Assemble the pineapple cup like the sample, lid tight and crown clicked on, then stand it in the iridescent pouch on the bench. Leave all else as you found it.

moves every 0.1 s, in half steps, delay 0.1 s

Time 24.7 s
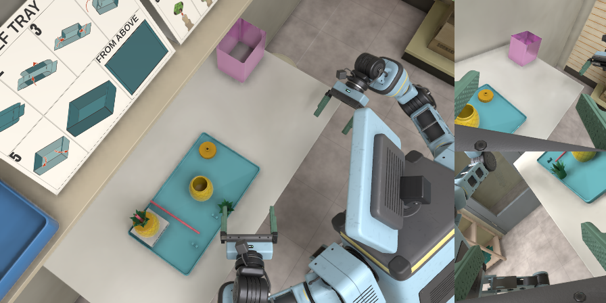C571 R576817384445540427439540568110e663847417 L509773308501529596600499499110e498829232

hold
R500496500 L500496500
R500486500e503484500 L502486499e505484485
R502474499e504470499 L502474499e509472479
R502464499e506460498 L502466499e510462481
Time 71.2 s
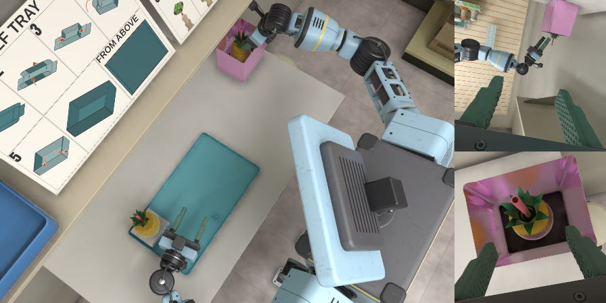C571 R517825470465590525558500582086e607788429 L471814312540510591408500540060e490807197

R527432482
R516458489
R505486496
hold
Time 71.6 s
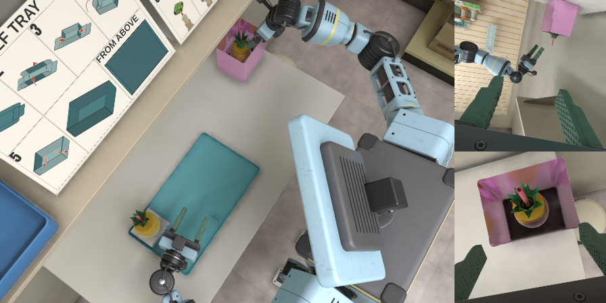C571 R521815467465590525558500582105e611784430 L471814312540510591408500540060e490807197

hold
hold
hold
hold
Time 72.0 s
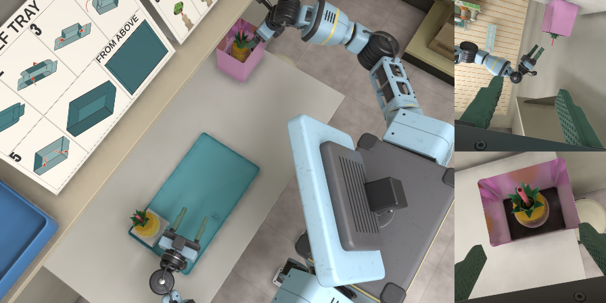C571 R521815467465591525558500582105e611784430 L471814312540510591408500540060e490807197

hold
hold
hold
hold
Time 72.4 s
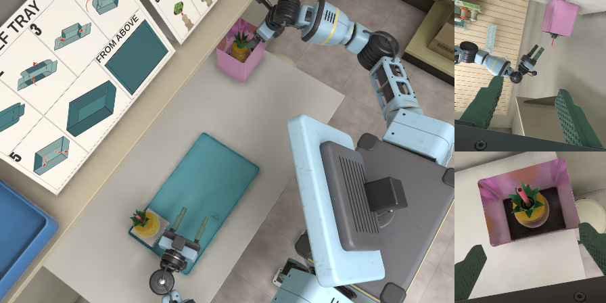C571 R521815467465591525558500582105e611784430 L471814312540510591408500540060e490807197

done
